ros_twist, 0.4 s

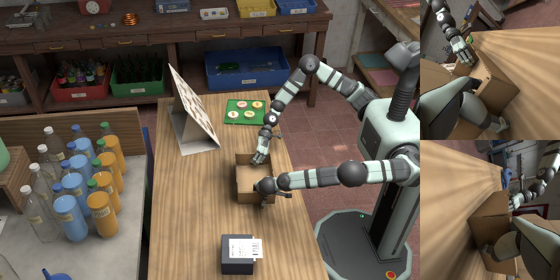R 567 -114 841, 49 8 -87, 10 98 14, 4, tips 9 30 104, 16 46 103, 3 47 103, -11 48 102. L 584 97 835, 12 2 -99, 4 100 3, 62, tips 12 -1 105, 17 -73 104, 3 -78 105, -11 -70 102. Base. Camera 831 1120 2069, -4 -75 -65, -99 9 -5

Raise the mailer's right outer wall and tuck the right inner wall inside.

right_twist: {linear: {x: 0.000, y: 0.002, z: -0.036}, angular: {x: -0.02, y: 0.00, z: 0.00}}
right_gripper: {position: 0.000}
right_thumb: {thumb_x: 0.001, thumb_y: -0.019, thumb_z: 0.009}
right_index: {index_x: 0.000, index_y: 0.014, index_z: 0.007}
right_middle: {middle_x: 0.000, middle_y: 0.009, middle_z: 0.007}
right_ring: {ring_x: -0.001, ring_y: 0.006, ring_z: 0.001}
left_twist: {linear: {x: -0.002, y: 0.000, z: -0.003}, angular: {x: 0.00, y: 0.00, z: 0.00}}
left_gripper: {position: 0.060}
left_thumb: {thumb_x: 0.000, thumb_y: 0.000, thumb_z: 0.000}
left_index: {index_x: 0.000, index_y: 0.000, index_z: 0.000}
left_middle: {middle_x: 0.000, middle_y: 0.000, middle_z: 0.000}
left_ring: {ring_x: 0.000, ring_y: 0.000, ring_z: 0.000}
cmd_vel: {linear: {x: 0.000, y: 0.000}, angular: {z: -0.002}}
